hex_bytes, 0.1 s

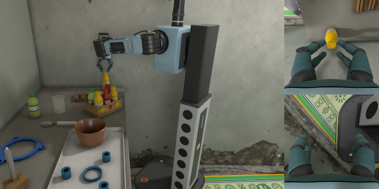R 389 928 1358, 20 97 -14, -57 0 -82, 112, tips 19 -66 131, 19 66 131, -19 66 131, -19 -66 131. L -249 403 1434, 0 100 5, -100 0 -8, 28, tips 18 22 131, 19 -22 131, -19 -22 131, -19 22 131. Base. Camera 1359, 1 38 93, 100 -3 0

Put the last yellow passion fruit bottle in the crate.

800800800800800800000800800800800800800800800800800800800805802873800800800D378007E58008008188008008188008007E9800800800800
